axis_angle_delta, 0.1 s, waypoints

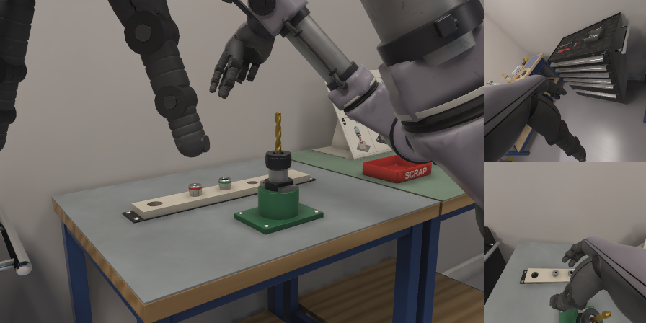R 583 -353 266, 39 13 -91, 31 -95 0, 67, tips 15 6 124, 24 88 126, 5 87 125, -11 40 66, -27 38 59. L 560 272 292, 0 0 -100, -100 0 0, 96, tips 15 12 123, 26 -105 124, 5 -106 125, -16 -106 122, -40 -102 103. Base. Camera 451 490 330, 11 -97 -23, -99 -11 -2

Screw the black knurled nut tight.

right position: 1.7 0.3 -0.3; rotation: 0.03 -0.09 1.00 5.0; gripper: 6.7; thumb: 0.0 0.0 0.0; index: 0.0 0.1 0.0; middle: 0.0 0.0 0.0; ring: 0.0 0.0 0.0; little: 0.0 0.0 -0.1
left position: 0.0 0.0 0.0; rotation: -0.35 0.92 0.18 0.1
base: 0.0 0.0 0.0
